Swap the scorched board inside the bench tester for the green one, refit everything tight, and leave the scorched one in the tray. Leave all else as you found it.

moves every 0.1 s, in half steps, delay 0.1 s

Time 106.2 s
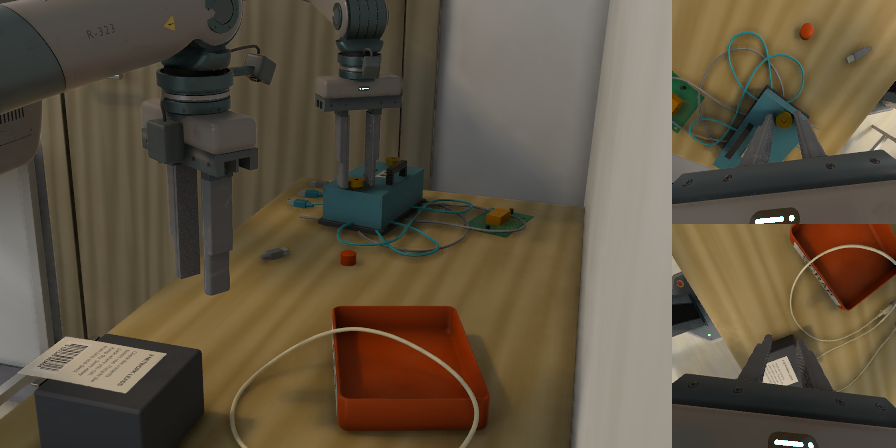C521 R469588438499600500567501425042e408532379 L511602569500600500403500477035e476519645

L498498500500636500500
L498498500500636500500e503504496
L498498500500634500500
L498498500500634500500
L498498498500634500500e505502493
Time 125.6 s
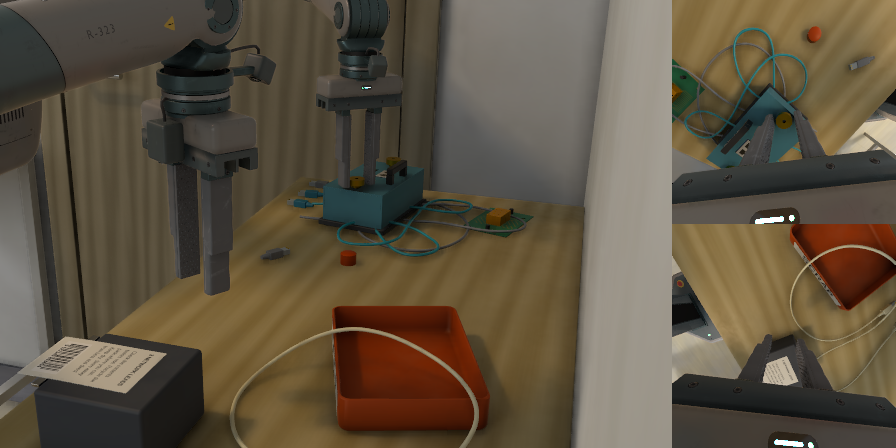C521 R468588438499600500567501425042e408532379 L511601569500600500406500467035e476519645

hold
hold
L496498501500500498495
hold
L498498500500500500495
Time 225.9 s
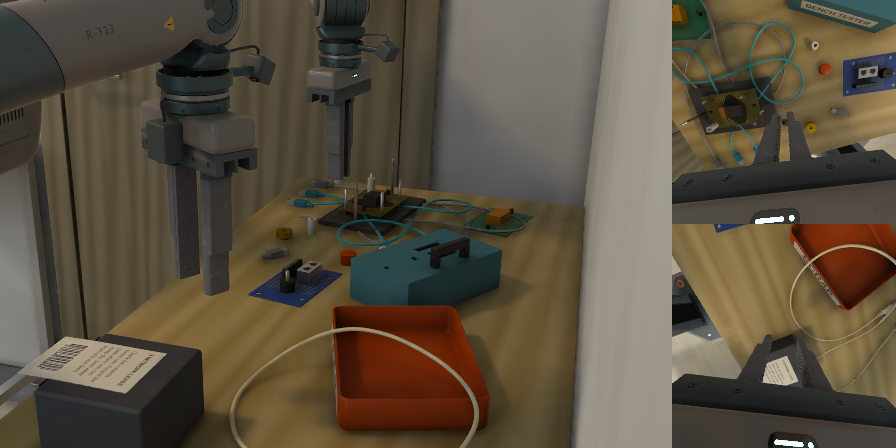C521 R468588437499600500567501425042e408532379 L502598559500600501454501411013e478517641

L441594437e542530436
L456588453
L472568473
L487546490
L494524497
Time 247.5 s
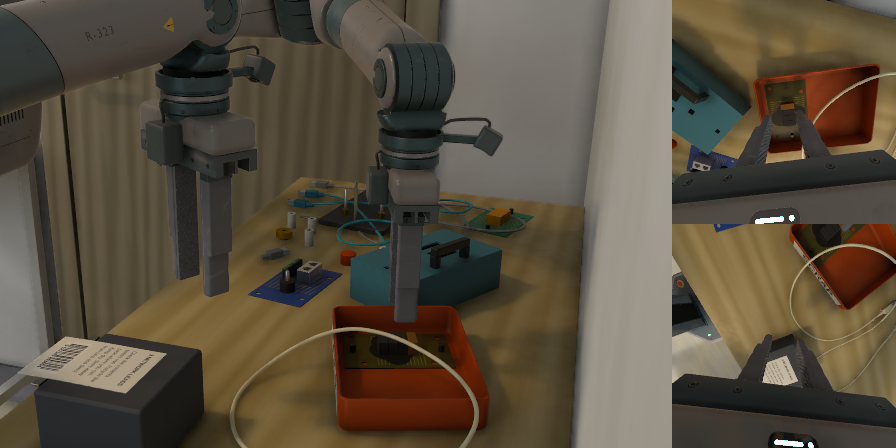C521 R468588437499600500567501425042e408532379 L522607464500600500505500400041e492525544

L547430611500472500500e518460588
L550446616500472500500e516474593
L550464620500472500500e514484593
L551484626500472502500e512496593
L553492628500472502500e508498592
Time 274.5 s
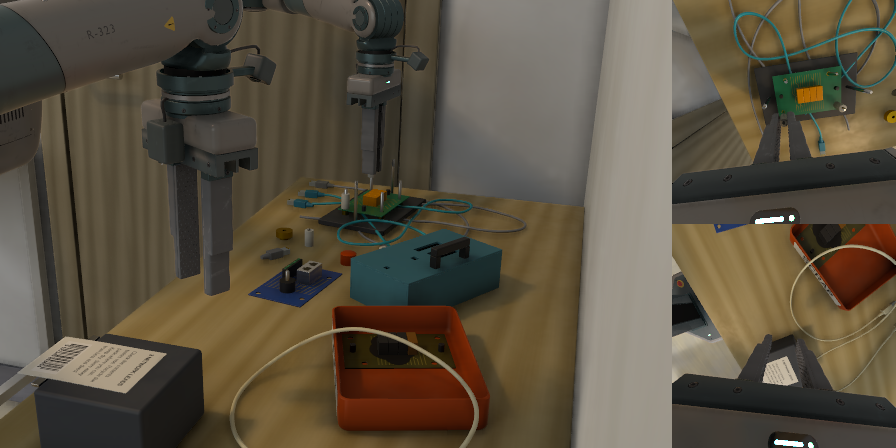C521 R469588438499600500567501425042e408532379 L519605601500600500455500411012e460527662

L498514500
L496526501
L496534501
L496532499
L498524498500500498512
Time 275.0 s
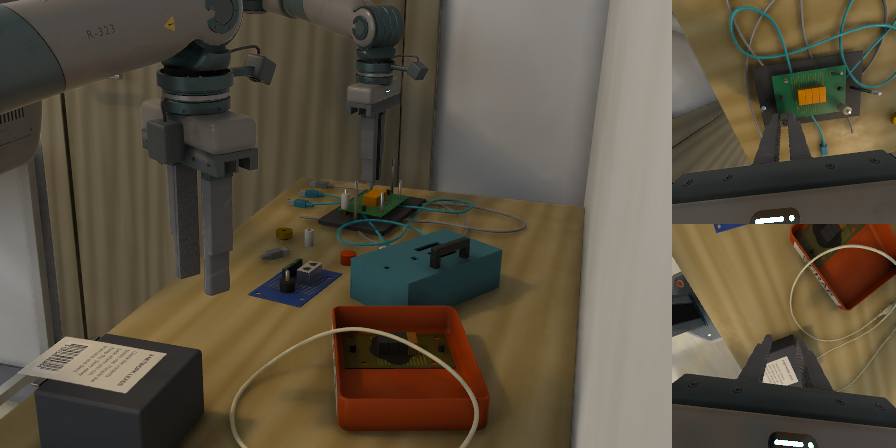C521 R469588438499600500567501425042e408532379 L519610601500600500455500411012e461528662

hold
hold
hold
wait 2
L498482498
L497464496
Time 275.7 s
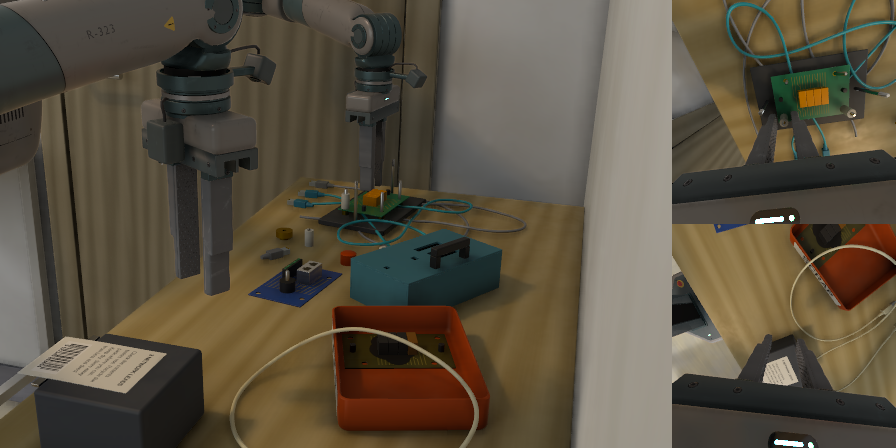C521 R469588438499600500567501425042e408532379 L519612601500600500455500411024e461529662

L492436489e501476496
L485418476500500500504
L468428444
L454450411
L443472389
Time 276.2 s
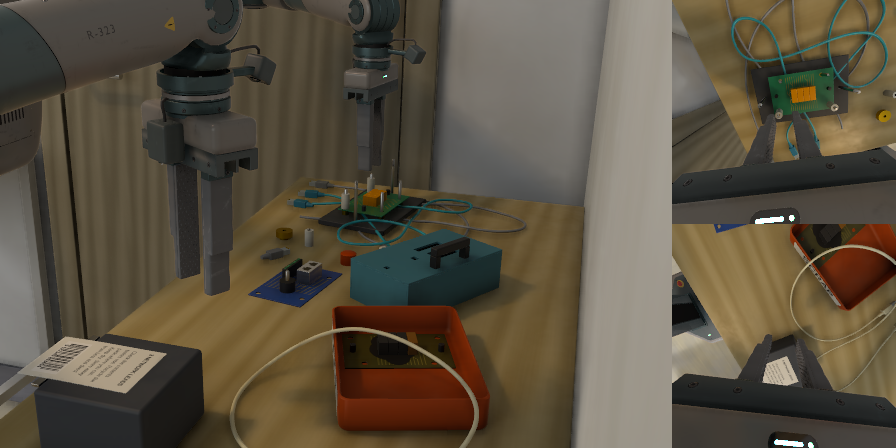C521 R468588438499600500567501425042e408533379 L517601598501600499455500411028e461526662

L440484381
L438496381500500502500e560472432
L438508381e561474427
L438526385e562484423
L441542389e564498417
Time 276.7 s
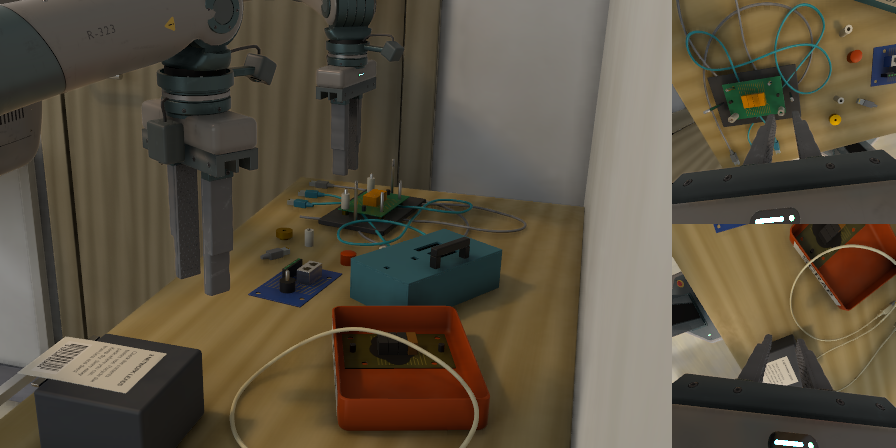C521 R469588438499600500567501425042e408532379 L505598574500600501455501411028e471520651

L444554394e563502411
L449554402e557508416
L457544421
L468530444
L482516470
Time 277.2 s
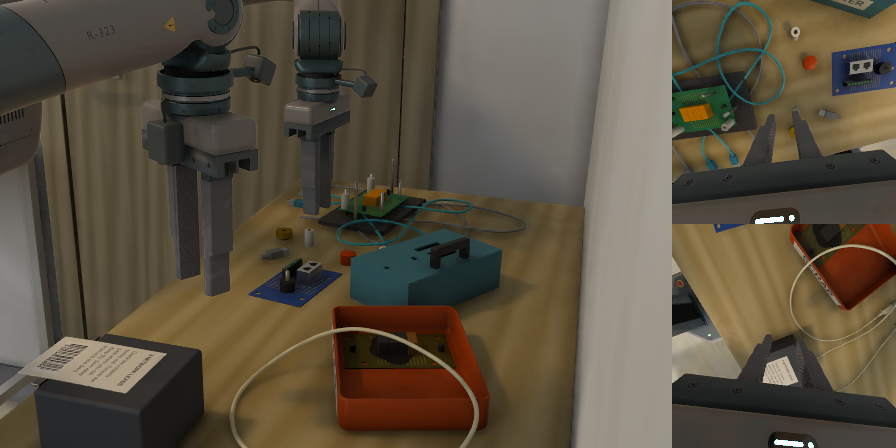C521 R469588437499600500567501425042e408532379 L495608552500600501455500411028e483520634

L490506487
L496502497
hold
hold
hold
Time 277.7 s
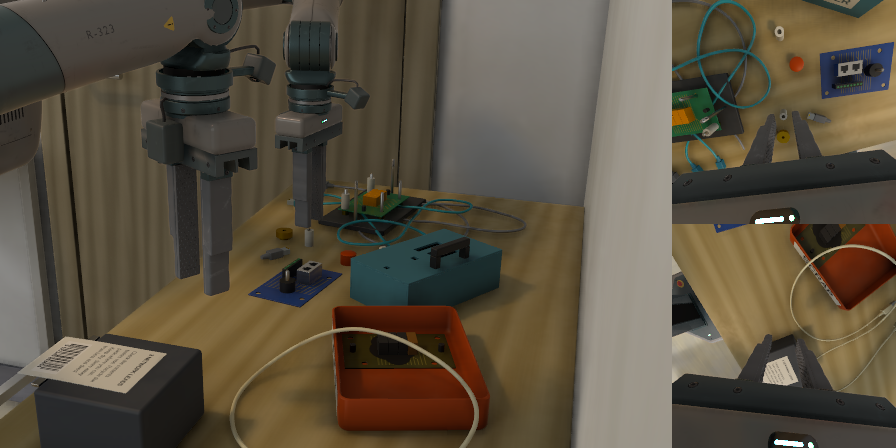C521 R468588437499600500567501425042e408532379 L492611548500600500455500411028e486521630

hold
hold
L498498502
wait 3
L498512500
L498528500
L498540502
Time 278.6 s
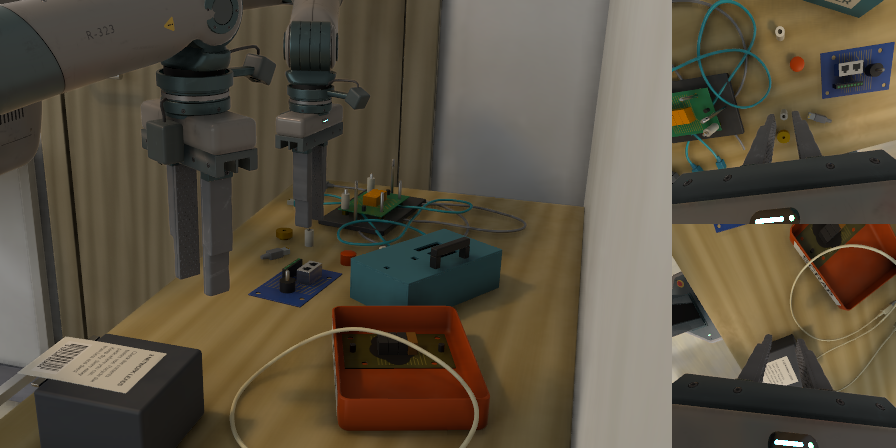C521 R468588437499600500567501425042e408532379 L493611548500600500455500411028e485521630

L498540502
L498528500
hold
hold
L498498500500500500495
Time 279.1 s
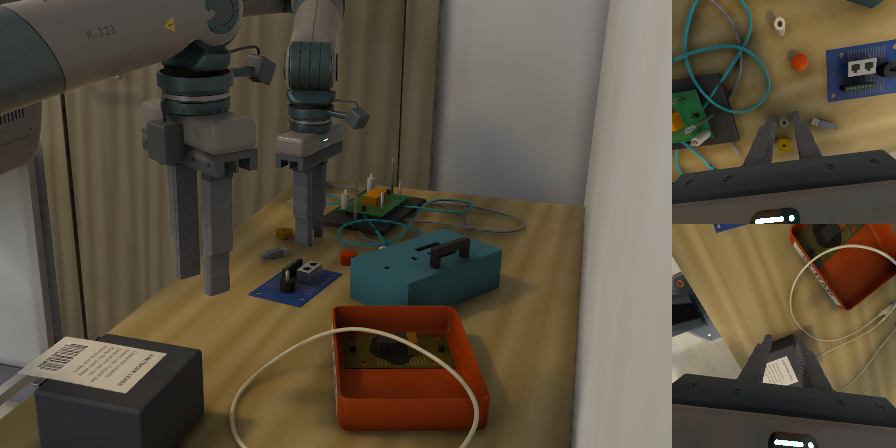C521 R469588437499600500567501425042e408532379 L493618548500600500455500411028e486525629

hold
L498498500500500500495
hold
L498498500500500498495
hold
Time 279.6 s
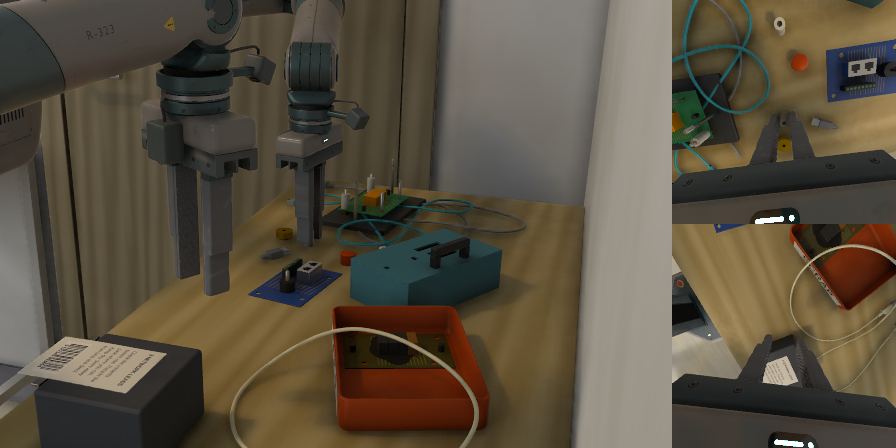C521 R468588437499600500567501425042e408532379 L493618548500600500455500411018e486525629

L498498500500500500496
hold
L498498500500500500496
hold
L498498500500500500504
hold
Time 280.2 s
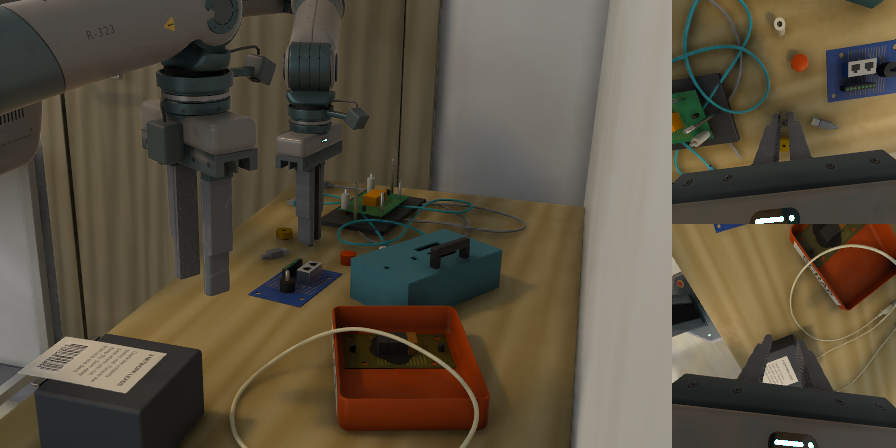C521 R468588437499600500567501425042e408532379 L493618548500600500455500411013e486525630

hold
hold
L498484500
L503466504
L517440520e485468520
L531422538
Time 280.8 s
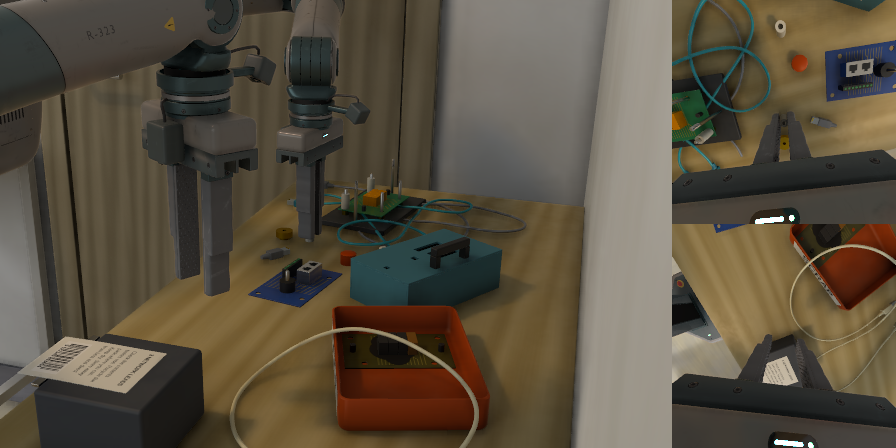C521 R469588437499600500567501425042e408532379 L493615549500600500455500411012e486525630

L546410554
L555406563
L560406569
L562410572
L569432580e469484538
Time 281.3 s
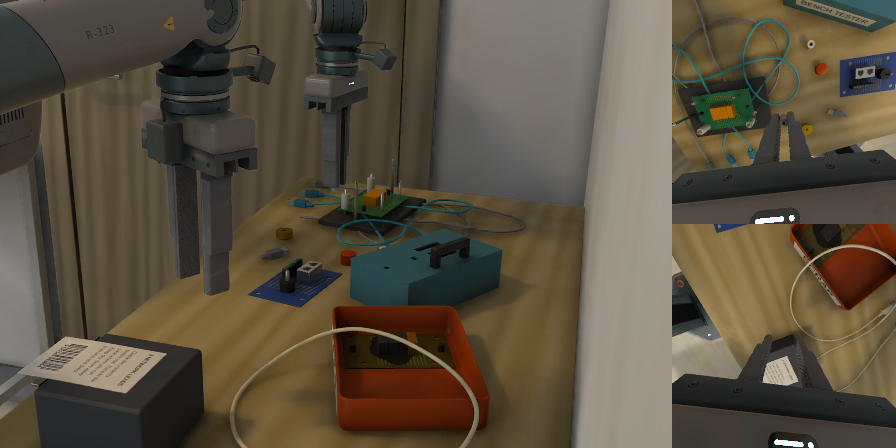C521 R468588438499600500567501425042e408533379 L504597561500600499455499411012e479518640

L576460587
L581490592
L583510596
L581520596502500498500
L576522589
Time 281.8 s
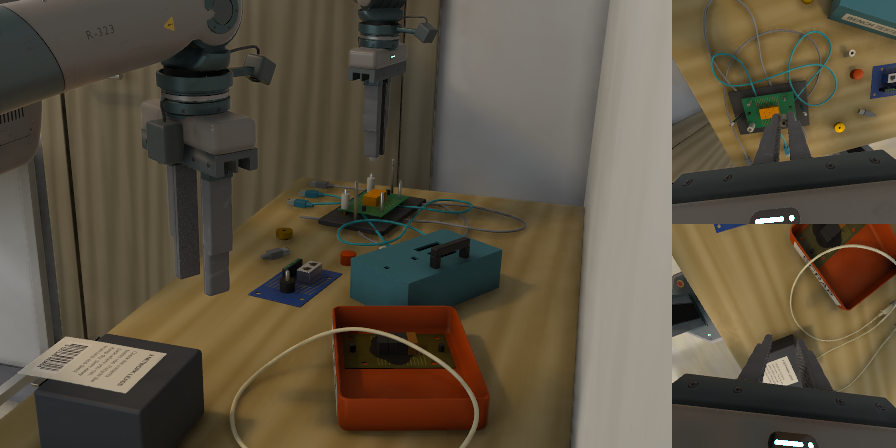C521 R468588438499600500567501425042e408532379 L520591579499600499455499411012e472518649

L562518571e497512506
L545512551e500502500
L524506527e502500498
hold
L500498502
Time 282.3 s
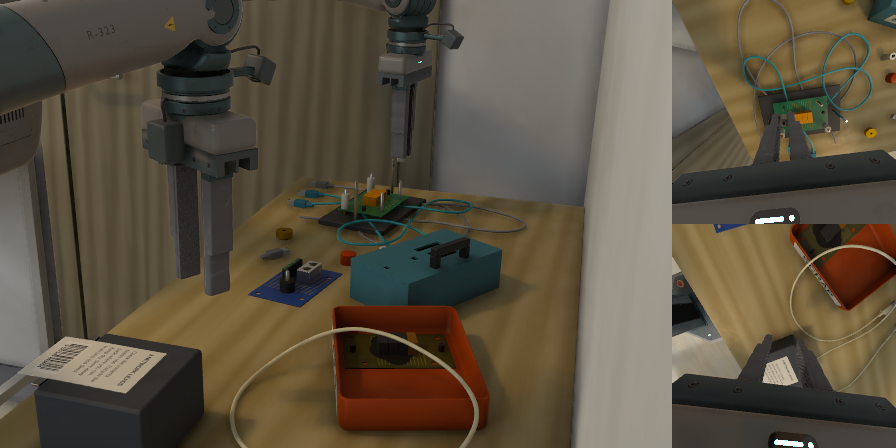C521 R469588438499600500567501425042e408532379 L531595592499600500455500411012e471521651

hold
hold
hold
hold
L496496497
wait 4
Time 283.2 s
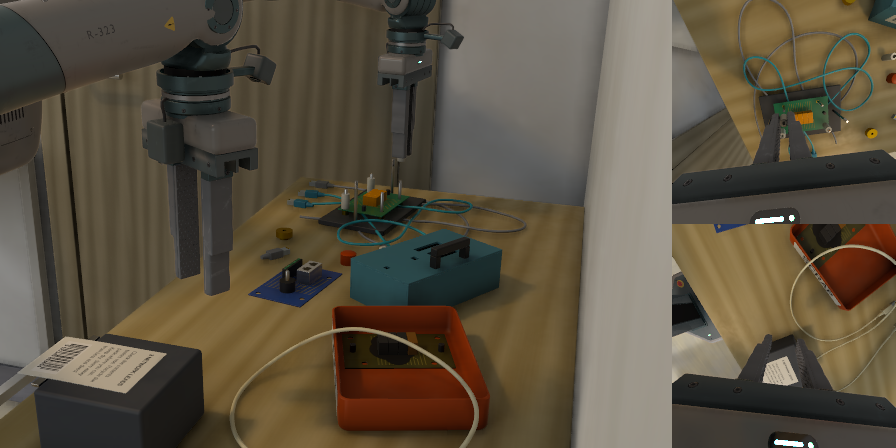C521 R469588438499600500567501425042e408532379 L531595591500600500455500411012e471521652

L498508498
L498518498
L498532498
L498540500
L498538500
L498528500
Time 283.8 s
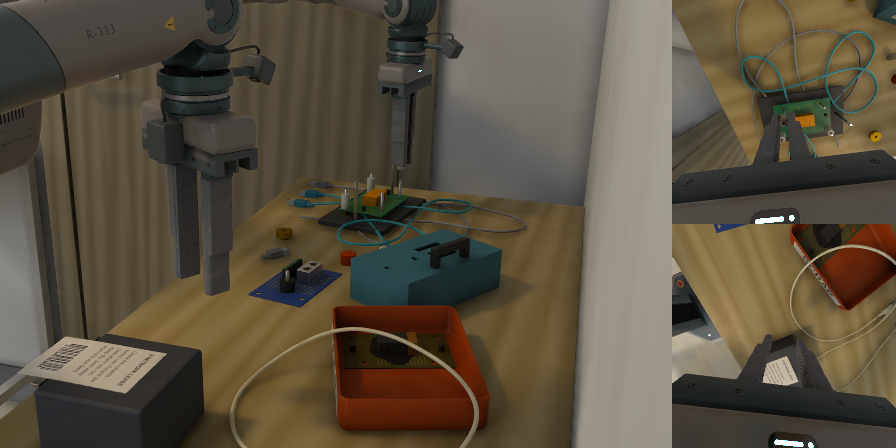C521 R469588438499600500567501425042e408532379 L531600591500600500455500411012e471523651

L498520498
L496514499
L496510499
hold
hold
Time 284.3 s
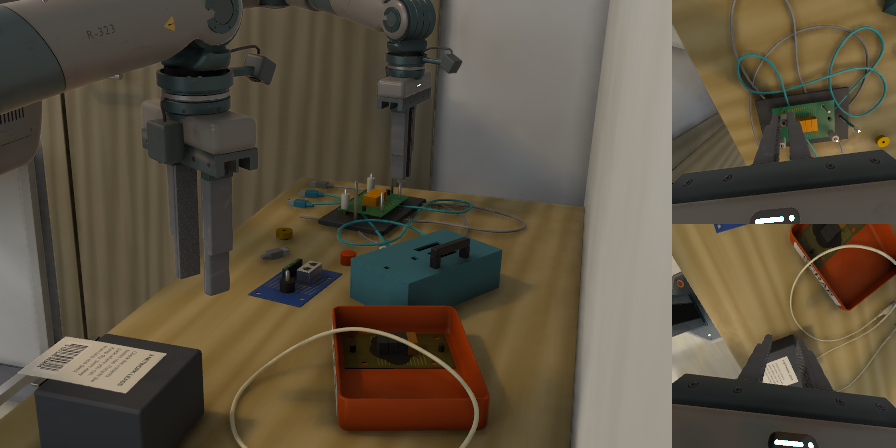C521 R468588438499600500567501425042e408532379 L531605591500600500455500411012e471525651

hold
hold
L498504500
L498514500
L498528500
L498534498
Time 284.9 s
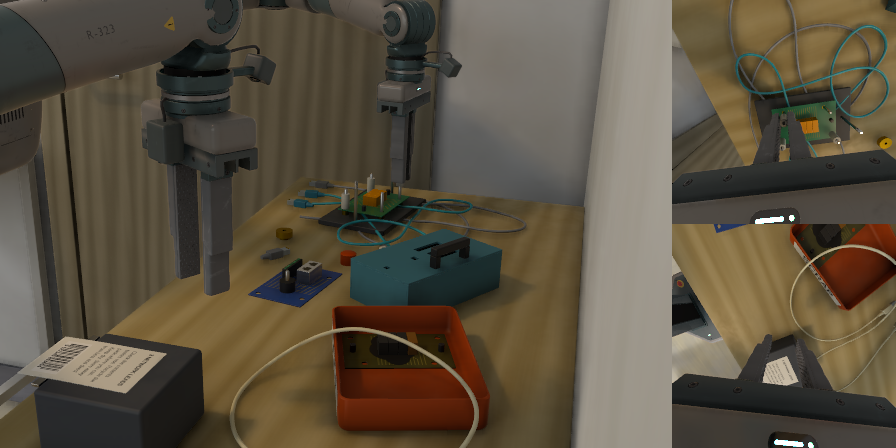C521 R468588438499600500567501425042e408532379 L531607592500600500455500411012e471525651

L498532498
L498522498500500500512
L498512500
Le505496493
hold
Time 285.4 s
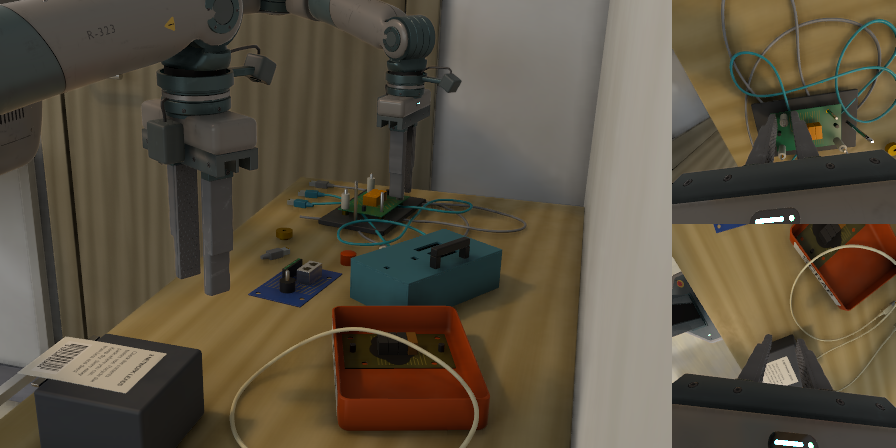C521 R469588438499600500567501425042e408532379 L531612591499600500455500411024e472527651

hold
hold
hold
L498482498
L497464496
L494434487
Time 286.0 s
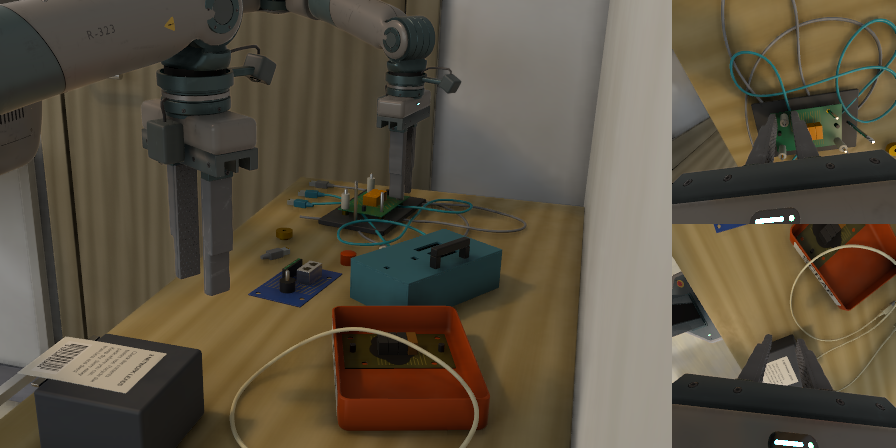C521 R469588438499600500567501425042e408532379 L531612592499600500455500411024e472526651

L492418471500500500504
L485430435
L479460400e541468442
L476490376
L476510368
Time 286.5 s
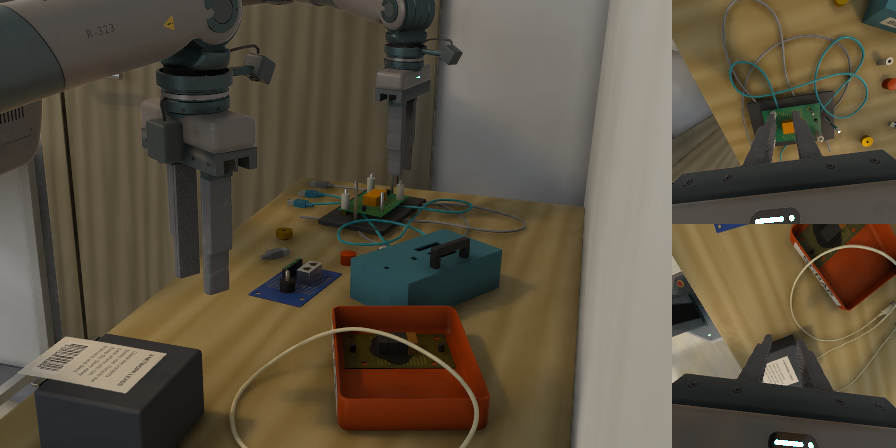C521 R468587438499600500567500425042e408532379 L530600585500600500455500411028e474522647

L474522368
L474528368
L473530370e553500400
L473532370
L475530372
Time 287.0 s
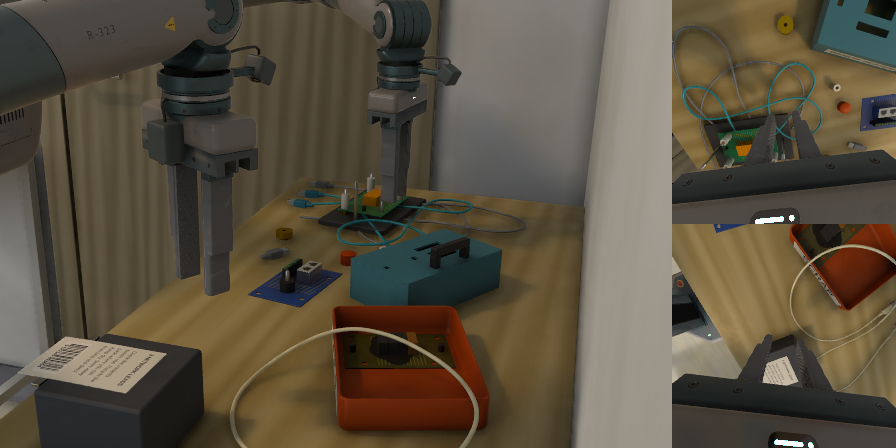C521 R469588437499600500567501425042e408532379 L526603558499600500455500411028e486520629

L476530380
L481522402
L485516431
L491508461
hold
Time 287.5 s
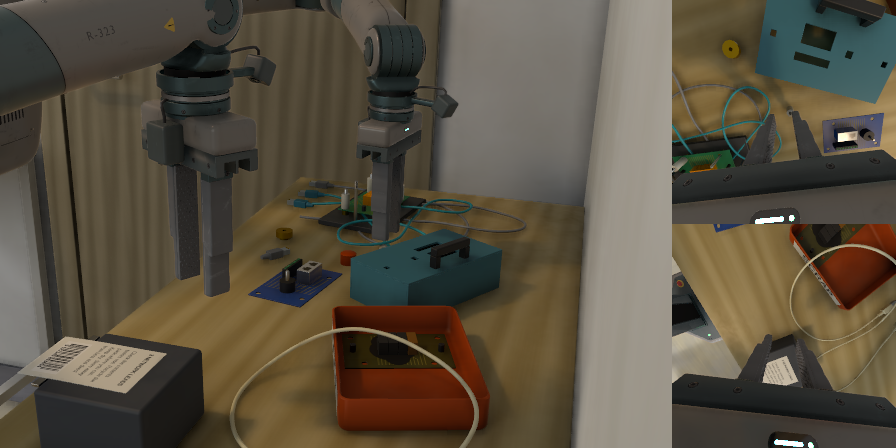C521 R469588437499600500567501425042e408532379 L521610533499600501455500411028e494522610

hold
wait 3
L498498502
hold
L501498504
hold
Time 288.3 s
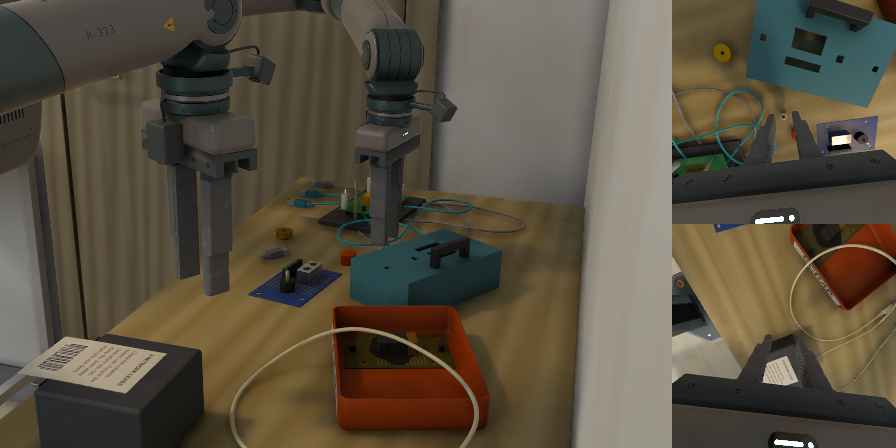C521 R468588437499600500567501425042e408532379 L521611530500600500455500411028e494522609

hold
L498498500
hold
L496500501
L496512501e503504492
L496528501e504508487
L496538501e505516489
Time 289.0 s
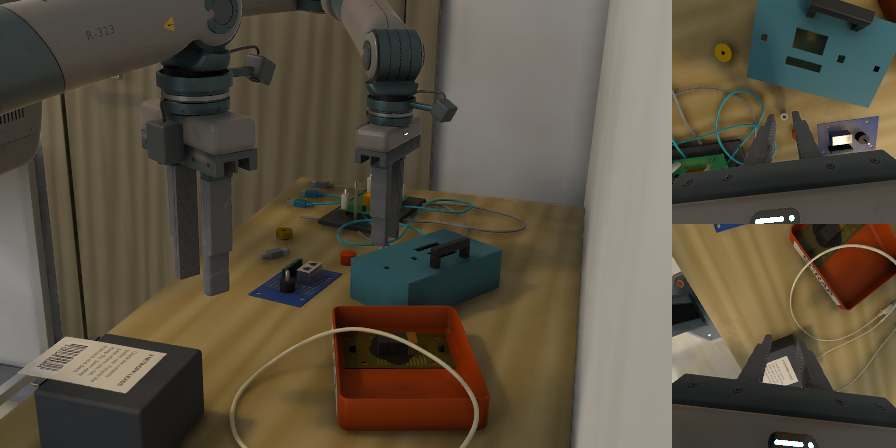C521 R468588437499600500567501425042e408532379 L521611530500600500455500411028e494522609

L498538500
L498526500
hold
hold
L498500500500500498495
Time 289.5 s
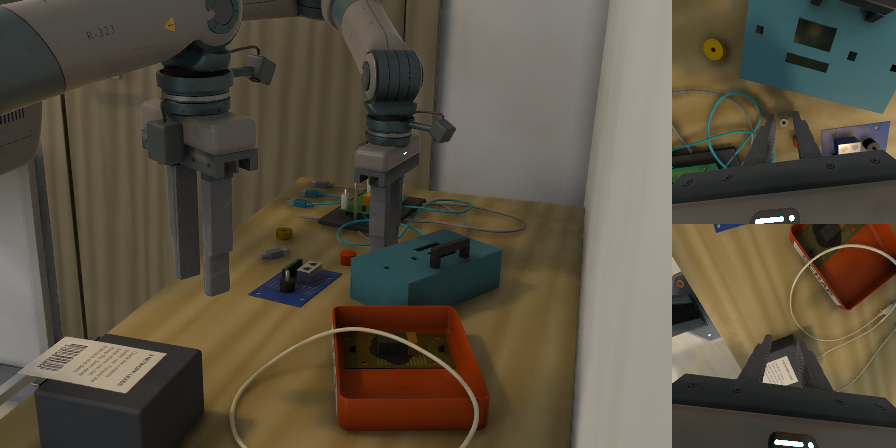C521 R469588437499600500567501425042e408532379 L521618530499600500455500411028e495525608

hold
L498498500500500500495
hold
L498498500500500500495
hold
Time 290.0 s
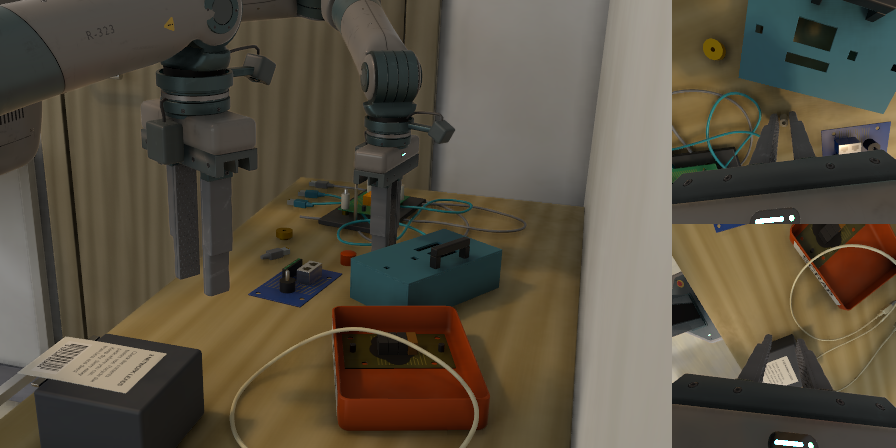C521 R468588437499600500567501425042e408532379 L521618530500600500455500411019e495525608

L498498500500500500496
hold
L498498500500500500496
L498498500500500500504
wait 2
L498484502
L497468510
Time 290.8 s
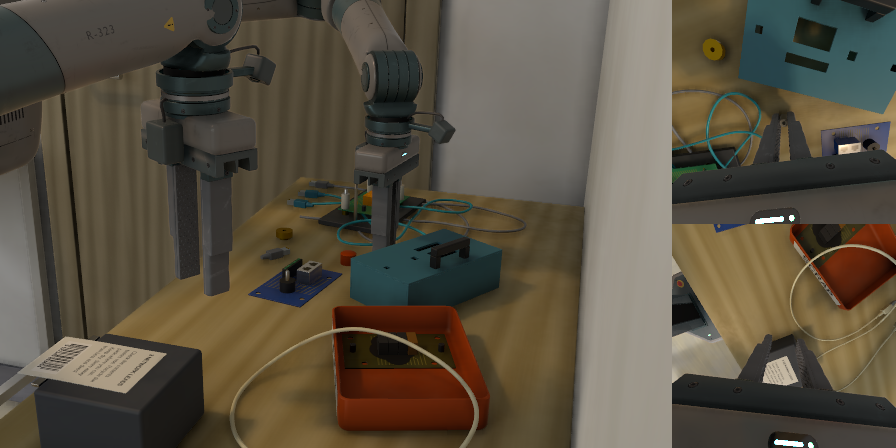C521 R468588437499600500567501425042e408532379 L521618530500600500455500411012e495525608

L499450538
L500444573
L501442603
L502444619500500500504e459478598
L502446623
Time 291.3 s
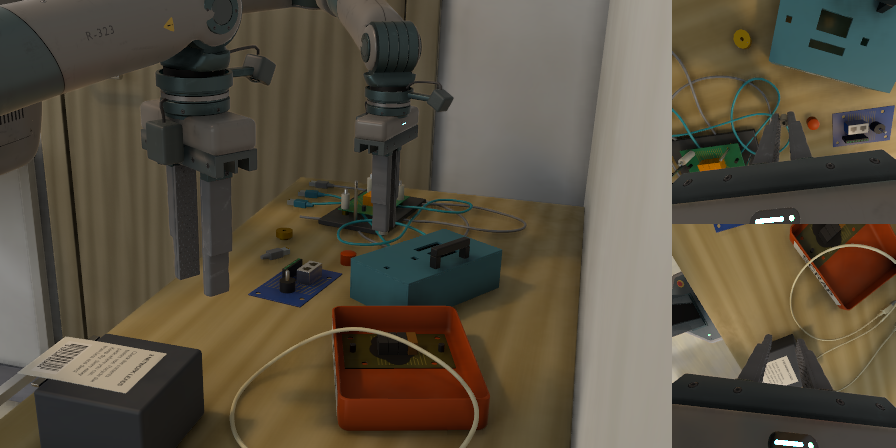C521 R468588437499600500567501425042e408532379 L521608542500600500455500411013e491521618

L502446625
L502448621
L503450615
L500460591
L501470566e471492538
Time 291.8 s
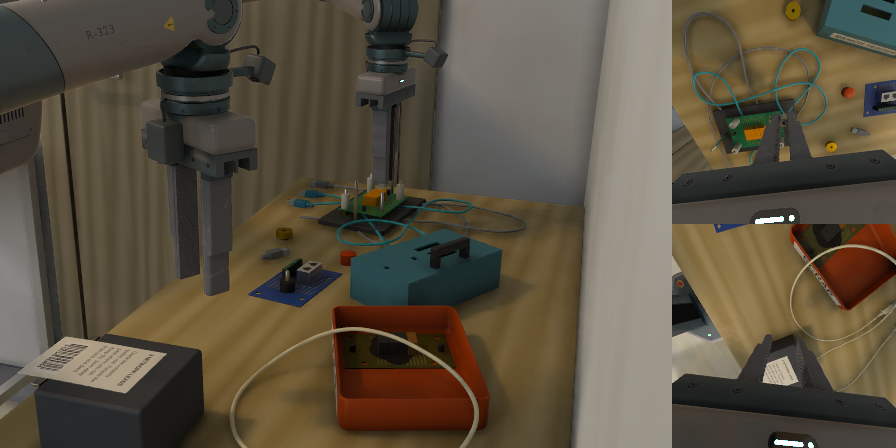C521 R468588438499600500567501425042e408532379 L522597567500600499455499411013e480519639

L499484536e486492516
Le496494503
hold
hold
hold
hold
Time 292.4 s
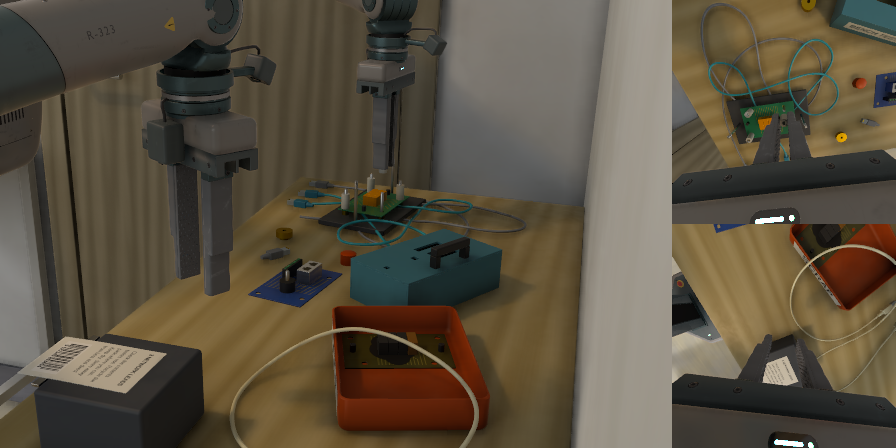C521 R469588438499600500567501425042e408533379 L522595574500600500455500411013e475518645

L498496498
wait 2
L498506498
L498518498
L498532498
L498540498
L496538501
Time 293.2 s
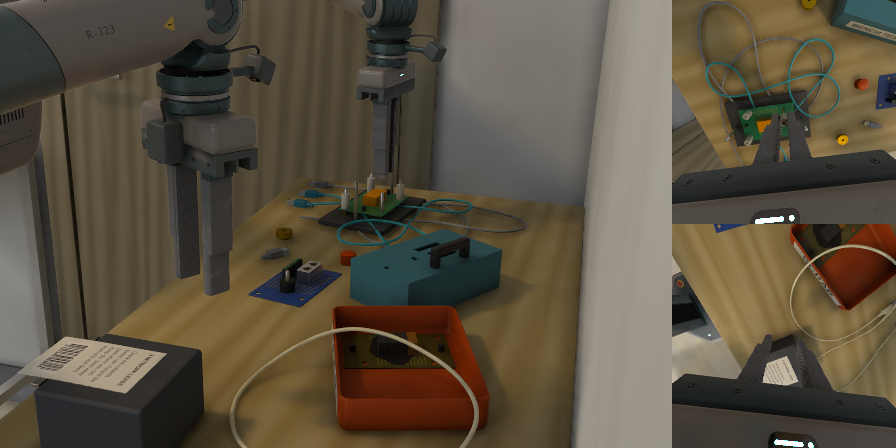C521 R468588438499600500567501425042e408533379 L522598574500600500455500411013e476519645

L496530501
L498522500
L498516500
hold
hold
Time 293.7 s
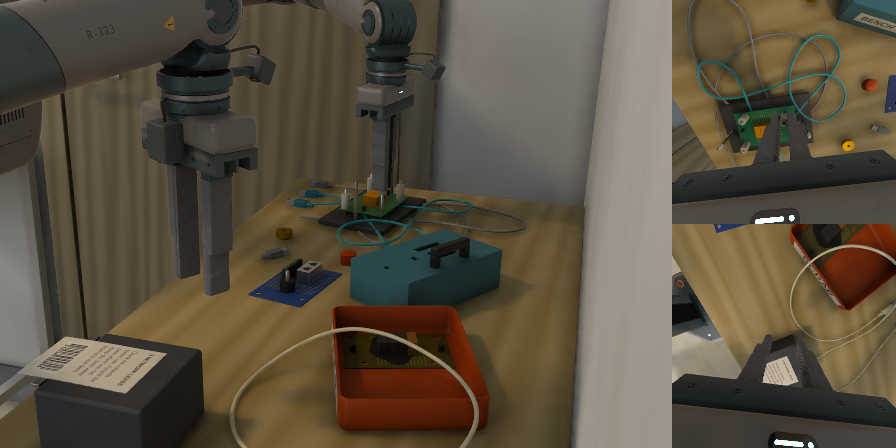C521 R468588438499600500567501425042e408533379 L522604574500600500455500411013e476522644

L498500498
hold
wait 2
L496506501
L496514501
L496528501
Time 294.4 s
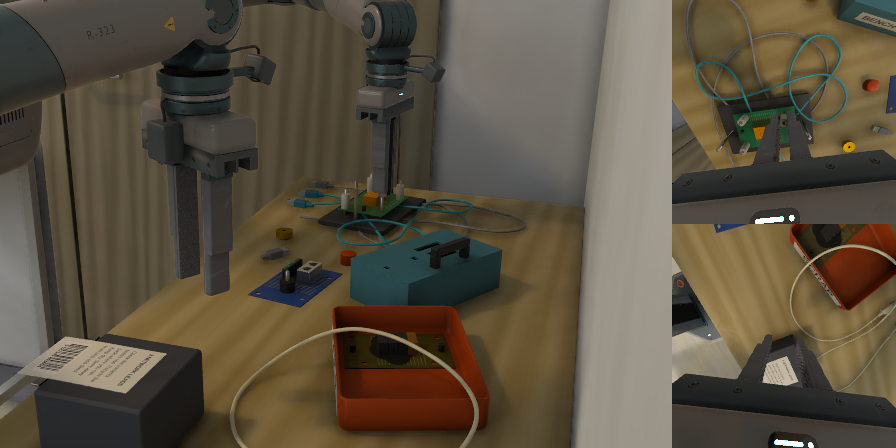C521 R468588438499600500567501425042e408533379 L522605574500600500455500411013e477522644

L498534500
L498532498
L498522498500500500512
L498512498
hold
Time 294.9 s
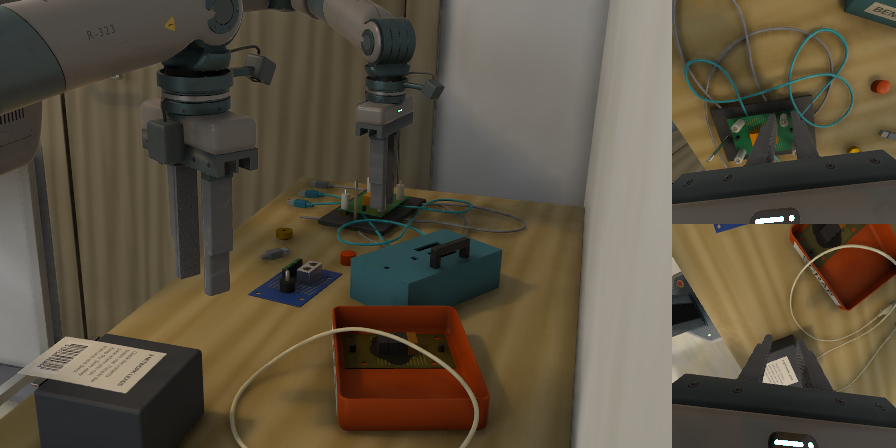C521 R469588438499600500567501425042e408533379 L522612574500600500455500411025e477525644

hold
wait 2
L498480500
L496460499e499478496
L492428489500504500500
L482414472500508500533
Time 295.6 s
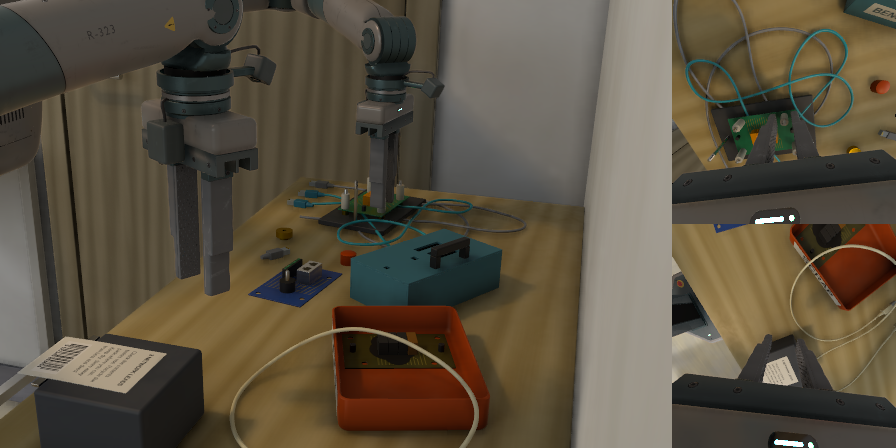C521 R469588438499600500567501425042e408533379 L522611574500600500455500411025e477524644

L466436440500522500500
L447476406500534500500
L436512383502544500500e548490423
L433526374500548500500e553494410
L431528374500550500500e553496400
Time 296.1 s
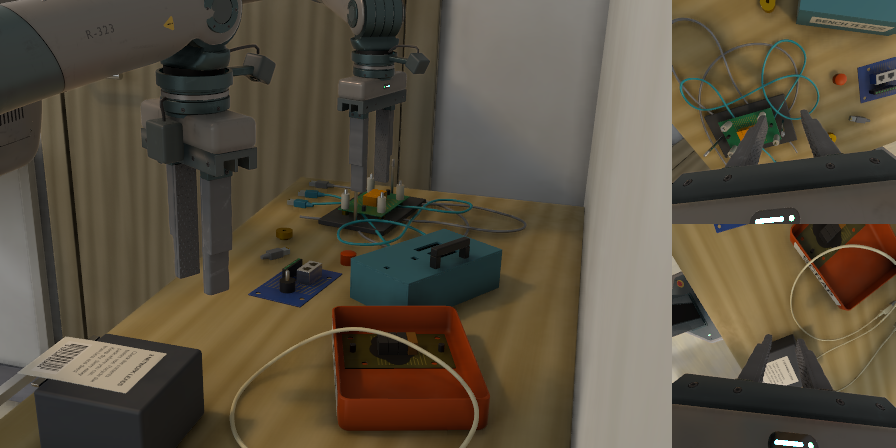C521 R468587438499600500567500425042e408533379 L516600563500600500443500418058e481519637

L429528374498550500500e551500394
L427526375498550500500
L429528374498548500500
L431526376500548500500
L434526380500546500500
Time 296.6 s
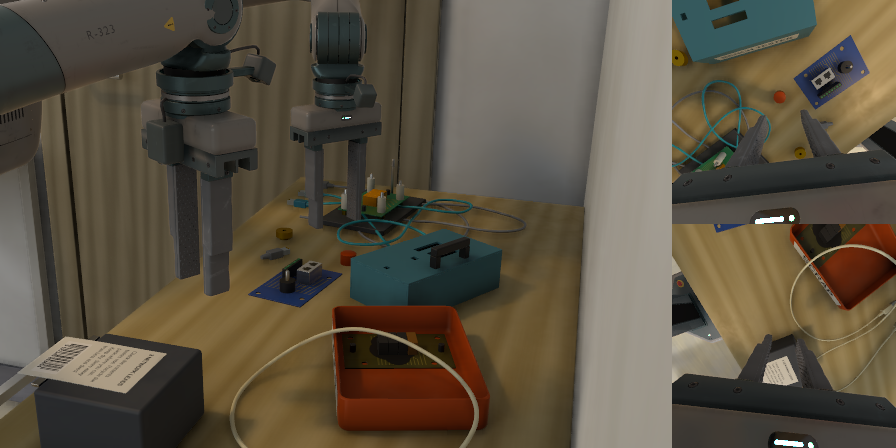C521 R468588437499600500567501425042e408532379 L501607534500600500416500446058e491518616

L445520402498538500500e525512396
L459516431498534500500e515506427
L477506463498558500500
L488502483498592500500
L496500497498618500500
